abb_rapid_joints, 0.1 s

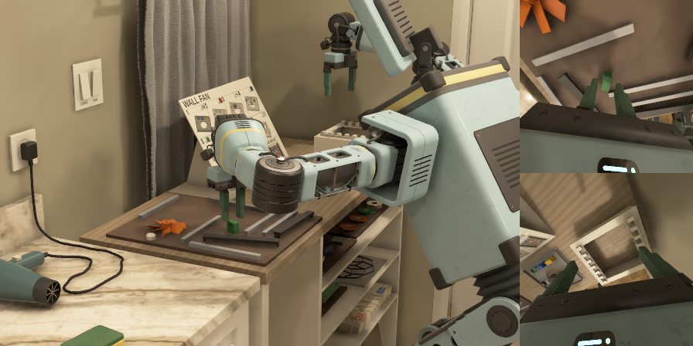R joints 148 26 -102 43 -74 105 -163, 659 -314 214, 0 0 -100, 0 -100 0, 110. L joints 133 92 -91 124 95 -98 20, 372 446 54, 0 0 -100, -21 -98 0, 30. Torso joints 303. Base. Camera -960 1743 706, 66 -69 -28, -72 -69 0
T_ROB_R: MoveAbsJ [147.8,26.2,-102.3,43.4,-74.1,104.6,-163.0], vmax, fine, tool0;
T_ROB_R: g_MoveTo 110.0;
T_ROB_L: MoveAbsJ [133.4,91.6,-90.5,124.0,95.1,-97.9,20.5], vmax, fine, tool0;
T_ROB_L: g_MoveTo 29.8;
Set_torso [303.4];
Set_base [0.0,0.0,0.0];

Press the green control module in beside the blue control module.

T_ROB_L: MoveAbsJ [131.8,92.0,-91.4,124.5,93.8,-95.8,20.5], vmax, fine, tool0;
